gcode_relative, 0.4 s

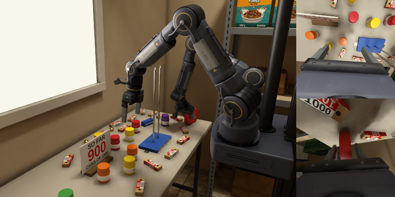R 410 -332 60, -13 -66 -74, 98 -19 0, 58. L 523 191 222, 12 0 -99, 0 -100 0, 107. Base. Camera -18 1068 626, 44 -85 -30, -89 -46 1

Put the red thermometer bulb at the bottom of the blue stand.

T1 G91 G1 X0.3 Y0.4 Z-0.1 A0.0 B0.0 C0.0 S22.1
